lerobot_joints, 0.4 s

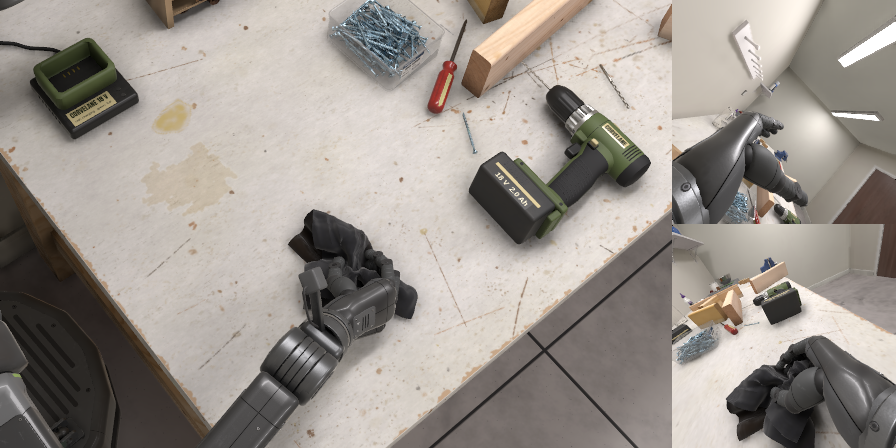R joints -38 78 51 107 89 -34 62, 510 -453 28, 48 67 -56, 80 -60 -3, 28, tips 15 25 124, 24 68 125, 6 68 125, -10 41 65, -22 39 59. L joints 87 11 -49 115 -2 -70 131, 534 -74 356, 51 -85 11, -79 -52 -33, 96, tips 15 12 123, 21 -106 124, 4 -106 125, -13 -107 122, -28 -104 102. Torso joints 179. Camera 59 -741 1156, 37 27 -89, 72 -69 9
{"right_j1.pos": -37.7, "right_j2.pos": 77.5, "right_j3.pos": 51.3, "right_j4.pos": 107.5, "right_j5.pos": 89.1, "right_j6.pos": -33.7, "right_j7.pos": 62.1, "right_grip.pos": 29, "right_thumb_x.pos": 15.4, "right_thumb_y.pos": 25.5, "right_thumb_z.pos": 124.4, "right_index_x.pos": 24.0, "right_index_y.pos": 67.9, "right_index_z.pos": 125.3, "right_middle_x.pos": 6.1, "right_middle_y.pos": 68.3, "right_middle_z.pos": 125.5, "right_ring_x.pos": -10.2, "right_ring_y.pos": 40.5, "right_ring_z.pos": 64.7, "right_little_x.pos": -21.6, "right_little_y.pos": 38.8, "right_little_z.pos": 59.1, "left_j1.pos": 86.9, "left_j2.pos": 11.2, "left_j3.pos": -49.0, "left_j4.pos": 114.6, "left_j5.pos": -1.5, "left_j6.pos": -70.0, "left_j7.pos": 130.8, "left_grip.pos": 100, "left_thumb_x.pos": 15.1, "left_thumb_y.pos": 12.0, "left_thumb_z.pos": 123.1, "left_index_x.pos": 21.1, "left_index_y.pos": -105.6, "left_index_z.pos": 124.2, "left_middle_x.pos": 3.9, "left_middle_y.pos": -106.2, "left_middle_z.pos": 125.3, "left_ring_x.pos": -12.6, "left_ring_y.pos": -106.9, "left_ring_z.pos": 121.5, "left_little_x.pos": -28.1, "left_little_y.pos": -104.4, "left_little_z.pos": 102.2, "t1.pos": 179.4}

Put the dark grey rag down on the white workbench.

{"right_j1.pos": -33.3, "right_j2.pos": 77.8, "right_j3.pos": 57.8, "right_j4.pos": 106.6, "right_j5.pos": 91.7, "right_j6.pos": -44.2, "right_j7.pos": 62.1, "right_grip.pos": 78, "right_thumb_x.pos": 15.3, "right_thumb_y.pos": -0.1, "right_thumb_z.pos": 124.5, "right_index_x.pos": 24.0, "right_index_y.pos": 93.8, "right_index_z.pos": 125.4, "right_middle_x.pos": 6.1, "right_middle_y.pos": 94.4, "right_middle_z.pos": 125.4, "right_ring_x.pos": -10.3, "right_ring_y.pos": 40.6, "right_ring_z.pos": 65.6, "right_little_x.pos": -21.2, "right_little_y.pos": 38.8, "right_little_z.pos": 59.1, "left_j1.pos": 86.9, "left_j2.pos": 11.2, "left_j3.pos": -49.0, "left_j4.pos": 114.7, "left_j5.pos": -1.5, "left_j6.pos": -70.0, "left_j7.pos": 130.8, "left_grip.pos": 100, "left_thumb_x.pos": 15.1, "left_thumb_y.pos": 12.0, "left_thumb_z.pos": 123.1, "left_index_x.pos": 21.1, "left_index_y.pos": -105.6, "left_index_z.pos": 124.2, "left_middle_x.pos": 3.9, "left_middle_y.pos": -106.2, "left_middle_z.pos": 125.3, "left_ring_x.pos": -12.6, "left_ring_y.pos": -106.9, "left_ring_z.pos": 121.5, "left_little_x.pos": -28.1, "left_little_y.pos": -104.4, "left_little_z.pos": 102.2, "t1.pos": 179.4}
